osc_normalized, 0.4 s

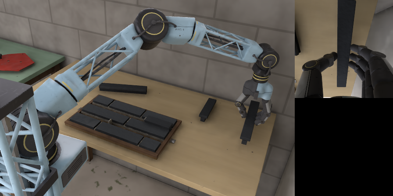R 676 -627 83, 1 -3 -100, -5 -100 3, 34, tips 0 -31 175, 30 27 178, 0 27 178, -30 26 178. Base. Camera -466 -561 836, 79 29 -54, 36 -93 2

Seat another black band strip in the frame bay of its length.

[-0.111, 0.532, 0.103, -0.001, 0.006, 0.357, 0.75, 0.000, 0.000, 0.000, 0.000, 0.000, 0.000, 0.000, 0.000, 0.000, 0.000, 0.000, 0.000, 0.000, 0.000, 0.000]
